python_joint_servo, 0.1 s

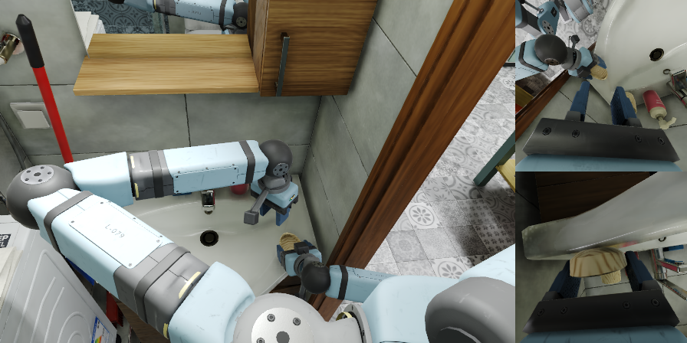R joints 36 -4 -88 83 -15 -71 76, 458 210 866, 74 27 -61, -34 94 0, 72. L joints 85 66 -95 131 89 -80 30, 414 289 1107, -6 -12 -99, 55 82 -13, 37. Torso joints 422. Camera -58 328 1780, 66 1 -75, 10 -99 7
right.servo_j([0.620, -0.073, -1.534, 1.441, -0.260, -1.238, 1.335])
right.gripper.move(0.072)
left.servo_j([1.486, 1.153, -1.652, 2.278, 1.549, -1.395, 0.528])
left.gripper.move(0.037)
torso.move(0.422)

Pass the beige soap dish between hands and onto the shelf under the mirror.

right.servo_j([0.621, -0.073, -1.529, 1.461, -0.256, -1.255, 1.324])
right.gripper.move(0.062)
